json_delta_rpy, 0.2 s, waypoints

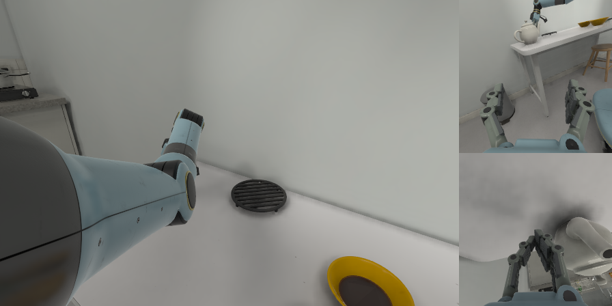R 700 -268 60, 27 42 -87, -64 75 17, 0. L 454 354 -15, 37 -92 -10, -91 -34 -25, 104. Camera 19 -361 441, 90 -17 -40, -18 -98 0

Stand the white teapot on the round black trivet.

{"right": {"position": {"x": 0.4, "y": 0.1, "z": -1.6}, "rotation": {"roll": 0.4, "pitch": -0.1, "yaw": 0.0}}, "left": {"position": {"x": 0.3, "y": 0.8, "z": -2.6}, "rotation": {"roll": -0.1, "pitch": -0.1, "yaw": 0.0}}}
